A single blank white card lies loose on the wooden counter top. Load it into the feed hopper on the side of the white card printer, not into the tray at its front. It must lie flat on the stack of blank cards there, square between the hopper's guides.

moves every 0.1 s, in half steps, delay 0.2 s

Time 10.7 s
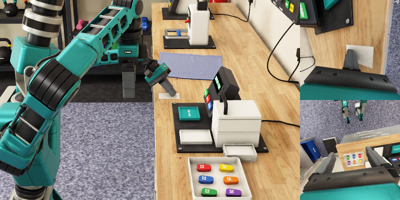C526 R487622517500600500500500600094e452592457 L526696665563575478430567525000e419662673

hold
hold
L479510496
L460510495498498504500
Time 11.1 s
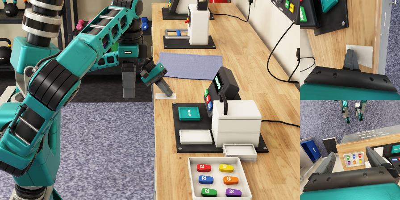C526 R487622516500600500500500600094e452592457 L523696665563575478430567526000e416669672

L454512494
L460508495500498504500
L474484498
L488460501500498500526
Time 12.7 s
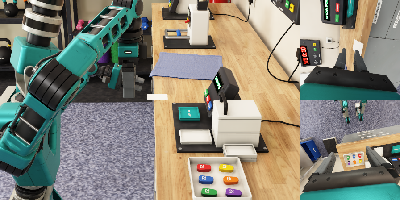C526 R487622517500600500500500600094e452592457 L494685665596526490474596505026e393713638

L500548500496490473500
L500536500497492480500
L500520500498496490500
hold
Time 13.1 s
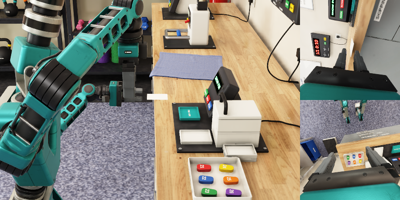C526 R487622517500600500500500600094e452592457 L493696664600503499497600500026e394723615

hold
hold
L519498498500502500500
L537498498
L538500499500502500500
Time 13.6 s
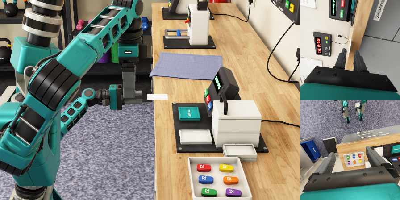C526 R487622517500600500500500600094e452592457 L493698664600500500500600500026e395724611

L529500501
L516500499
hold
hold
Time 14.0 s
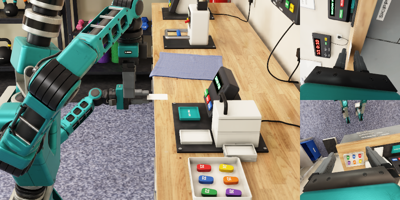C526 R487622517500600500500500600094e452592457 L501697664600500498500600500026e400725615

L500500500500500500496
hold
L500500500500500500496
L500500500500500500496
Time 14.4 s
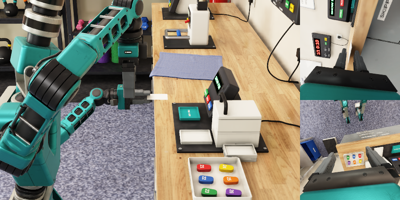C526 R487622517500600500500500600094e452592457 L502697664600500498500600500022e400725615

hold
L500500500500500500496
hold
L500500500500500500496
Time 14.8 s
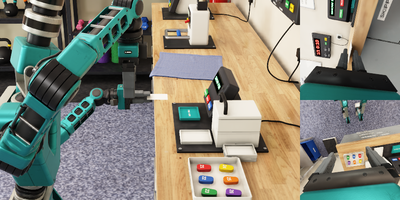C526 R487622517500600500500500600094e452592457 L502697664600500498500600500014e400725615

hold
L500500500500500500497
hold
L500500500500500500497
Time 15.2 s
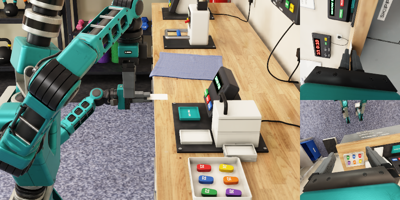C526 R487622517500600500500500600094e452592457 L502697664600500498500600500006e400725615

hold
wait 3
L500498500
L504484500
L511468501
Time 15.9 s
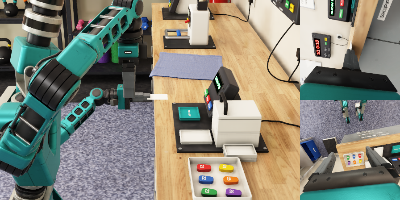C526 R487622517500600500500500600094e452592457 L502697664600500498500600500000e400725615

L522466500
L530474499
L521486499
hold
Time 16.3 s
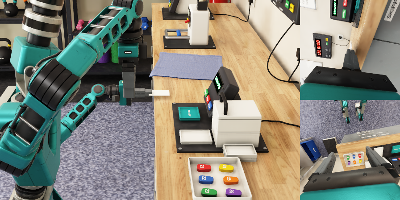C526 R487622517500600500500500600094e452592457 L504692664600500498500600500000e402724618

hold
hold
L510488480501504507500
L520472456501508516500
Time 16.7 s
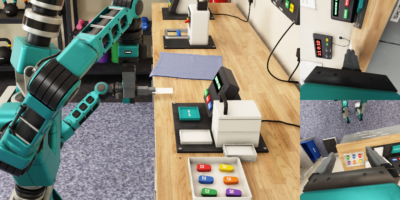C526 R487622517500600500500500600094e452592457 L507690664600500498500600500000e404724620

L527462433502512523500
L533458418503514526500
L534464407503512529500
L532474402504512527500
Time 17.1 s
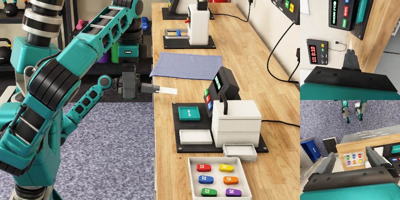C526 R487622517500600500500500600094e452592457 L512684653599513491487599502000e406722627

L531478399504514527500
L529482398504514527500
L529482398505512525500
L529482398505512525500
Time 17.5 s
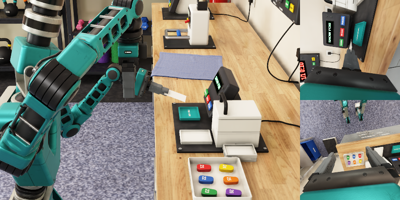C526 R487622517500600500500500600094e452592457 L519678631592534483467594507000e418716639

L527484397506512523500
L525486398505510521500
L520490394504508515500
L517494392500506509500
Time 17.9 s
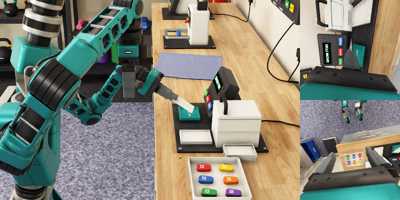C526 R487622517500600500500500600094e452592457 L526675608583551478451586515000e440706646

L510496391
L508500392499500497500
L505504393498498495500
L503504392496496494500
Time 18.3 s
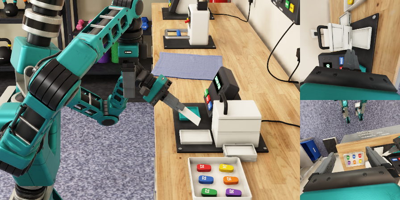C526 R487622517500600500500500600094e452592457 L529674585579556477446583517000e459702636

L505504393496496494500
L509504397498496495500
L533504412498490495500e530490432
L560506434498486495500e529480443
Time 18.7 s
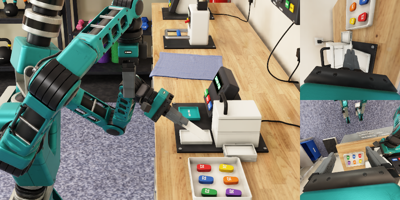C526 R487622517500600500500500600094e452592457 L531675561582552479449585514000e468703619

L583508464499482497500e526478453
L596508488500480500500e523476463
L591510501500482500500e521476472
L581512508498484499500e516478481
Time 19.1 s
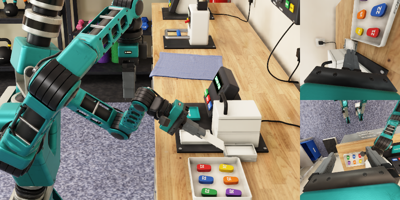C526 R487622517500600500500500600094e452592457 L546676549586550489450586507000e475699605

L567512509498486499500
L554510509500490500500
L530504506
hold
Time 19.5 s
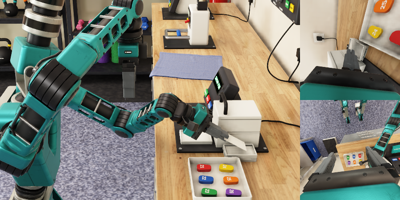C526 R487622517500600500500500600094e452592457 L562679549586550499450586501000e479694599

L501500503
hold
hold
hold
L507506504
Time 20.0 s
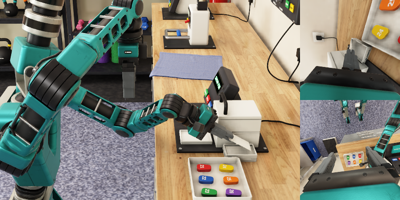C526 R487622517500600500500500600094e452592457 L565679550586550500450586501000e480693598

L512512506501498498500
L511514505
L506512501
L503510499
